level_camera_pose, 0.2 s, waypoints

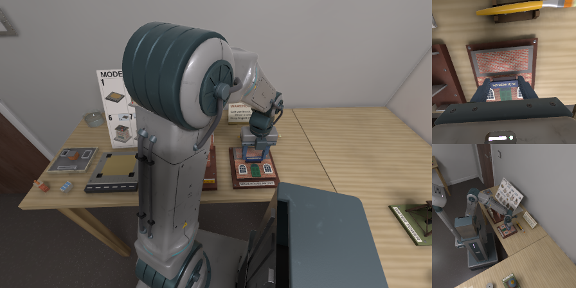R 137 511 435, -1 100 -1, 100 1 3, 61. Base. Head -76 46. Camera 569, 0 72 69, 100 0 0
R534628359499600499600501503061 B500500500 E500500

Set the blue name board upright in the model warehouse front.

R534629359499600499600501504051
